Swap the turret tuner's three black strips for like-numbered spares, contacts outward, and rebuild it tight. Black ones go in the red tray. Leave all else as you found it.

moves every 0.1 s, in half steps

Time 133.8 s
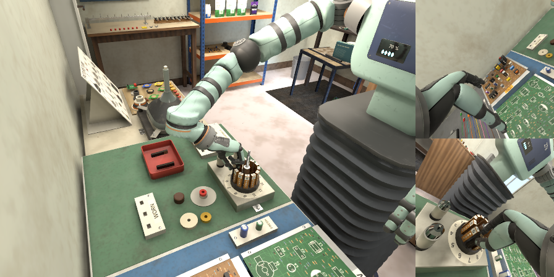C537 R520619380526597497596474491000t513530605i513548606m506537562e528559434 L565563299500600500590500543081t513510603i518411604m503410605e646521262

Rt500503499i500496498m500500499
Rm500500497
Rt500507498i501495498
Rm500500497
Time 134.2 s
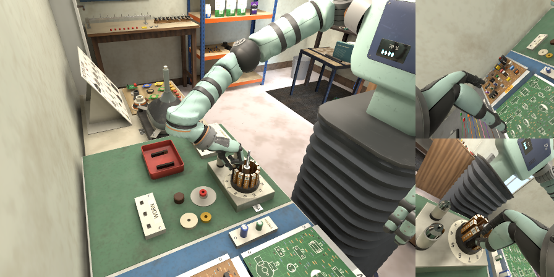C537 R520619380526597497596474491000t513530604i513547605m506537560e528559434 L565563299500600500590500543081t513510603i518411604m503410605e646521262

Rt500505499
hold
R502492504
R502486504
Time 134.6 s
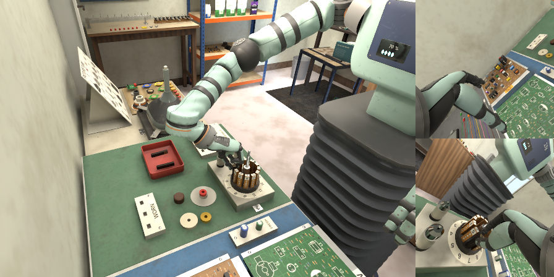C537 R520618380526597497596474491000t513530605i514547605m506537558e528559434 L565563299500600500590500543081t513510603i518411604m503410605e646521262

R501472502
R503454501
R504432503
R496420506500504500500
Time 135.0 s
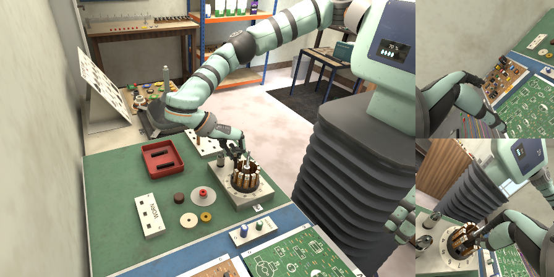C537 R520607380525597497596475491000t513530605i514547605m506537558e526554438 L565563299500600500590500543081t513510603i518411604m503410605e646521262

R468436521494520505500
R439460538488536511500
R418480551484548513500
R409492555484554517500
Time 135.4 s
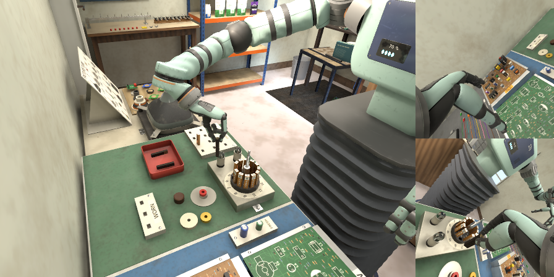C537 R505600388514597483592481465000t512530605i514547605m506537558e524550452 L565563299500600500590500543081t513510603i518411604m503410605e646521262

R407498555486554521500
R409498551489554522500e511496562
R409498551489554523500
R409500551492552524500
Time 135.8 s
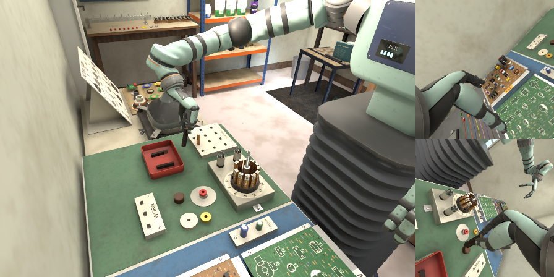C537 R484600399489596474573490432000t512530605i514547605m506537558e526550466 L565563299500600500590500543081t513510603i518411604m503410605e646521262

R410510548495552525500
R415524546498550526500
R431542537499540521500
R450558526499528516500
